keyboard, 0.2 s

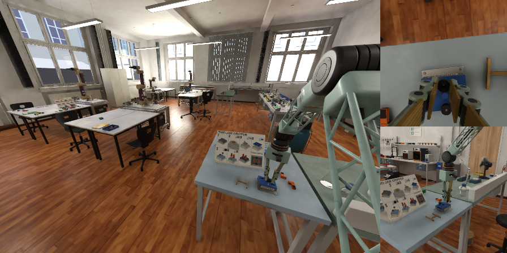R 543 649 667, 0 100 0, -81 0 59, 23. Base. Camera 761, 0 38 93, 100 0 0

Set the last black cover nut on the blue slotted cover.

> f9 x23
